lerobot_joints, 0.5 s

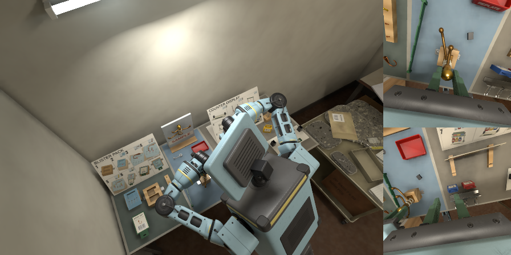R joints 140 41 -93 119 -70 92 -84, 410 -155 247, -1 0 -100, -31 -95 0, 34. L joints 120 26 -87 113 92 -93 71, 424 64 149, 1 1 -100, -30 -95 -1, 26. Torso joints 385. Base. Camera 33 381 1394, 46 -34 -82, -70 -70 -11
{"right_j1.pos": 140.4, "right_j2.pos": 41.3, "right_j3.pos": -93.2, "right_j4.pos": 119.1, "right_j5.pos": -69.7, "right_j6.pos": 91.7, "right_j7.pos": -84.3, "right_grip.pos": 31, "left_j1.pos": 119.6, "left_j2.pos": 25.6, "left_j3.pos": -87.4, "left_j4.pos": 113.4, "left_j5.pos": 91.5, "left_j6.pos": -92.7, "left_j7.pos": 70.7, "left_grip.pos": 24, "t1.pos": 385.1, "forward.pos": 0.0, "left.pos": 0.0, "turn_left.pos": 0.0}

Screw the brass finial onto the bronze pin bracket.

{"right_j1.pos": 140.4, "right_j2.pos": 41.3, "right_j3.pos": -93.2, "right_j4.pos": 119.0, "right_j5.pos": -69.7, "right_j6.pos": 91.8, "right_j7.pos": -84.3, "right_grip.pos": 31, "left_j1.pos": 119.1, "left_j2.pos": 25.6, "left_j3.pos": -87.6, "left_j4.pos": 113.5, "left_j5.pos": 90.9, "left_j6.pos": -92.5, "left_j7.pos": 70.6, "left_grip.pos": 19, "t1.pos": 385.0, "forward.pos": 0.0, "left.pos": -0.1, "turn_left.pos": 0.0}
